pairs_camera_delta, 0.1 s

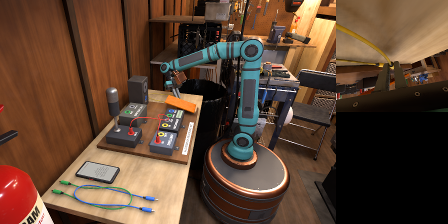R 66 -99 1280, 32 91 -26, 90 -20 38, 11. Camera 596, 2 -86 -51

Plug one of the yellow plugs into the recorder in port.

position x=-5 y=-30 z=-51 rotation rx=+6.7 ry=-5.6 rz=+0.6 grip=-11
